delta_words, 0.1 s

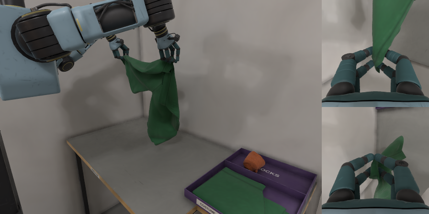R 60 27 932, 38 85 37, -62 53 -58, 0, tips 19 -10 128, 19 5 128, -19 8 129, -19 -11 130. L -233 12 1238, 41 82 40, -59 58 -56, 0, tips 19 10 129, 19 -7 128, -19 -8 129, -19 8 128. Base. Camera 574, -1 27 96, 100 3 0

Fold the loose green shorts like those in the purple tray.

R up 1 tipaway 0 open 1t500512494i500480489m500478487r500524486 L right 0 close 1t500488495i500517491m500520489r500481490 B500500500
